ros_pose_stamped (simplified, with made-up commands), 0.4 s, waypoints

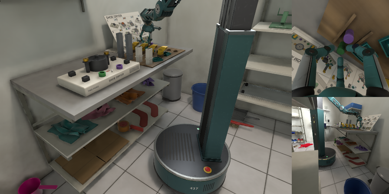R 363 -562 857, 16 -20 -97, 41 91 -13, 37, tips 0 -27 152, 23 13 152, -23 13 152. Base. Camera 204 947 1199, 10 -86 -50, -99 -10 -2
pose: {position: {x: 0.3635, y: -0.5618, z: 0.8566}, orientation: {x: 0.200, y: 0.971, z: -0.085, w: 0.098}}
gripper: {position: 0.0369}
thumb: {thumb_x: 0.0000, thumb_y: -0.0266, thumb_z: 0.1525}
index: {index_x: 0.0232, index_y: 0.0134, index_z: 0.1521}
middle: {middle_x: -0.0232, middle_y: 0.0134, middle_z: 0.1522}
base: {forward: 0.0000, left: 0.0000, turn_left: 0.000}

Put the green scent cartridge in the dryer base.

pose: {position: {x: 0.3635, y: -0.5619, z: 0.8464}, orientation: {x: 0.201, y: 0.971, z: -0.086, w: 0.099}}
gripper: {position: 0.0373}
thumb: {thumb_x: 0.0000, thumb_y: -0.0268, thumb_z: 0.1525}
index: {index_x: 0.0236, index_y: 0.0133, index_z: 0.1522}
middle: {middle_x: -0.0235, middle_y: 0.0137, middle_z: 0.1523}
base: {forward: 0.0001, left: 0.0000, turn_left: 0.000}
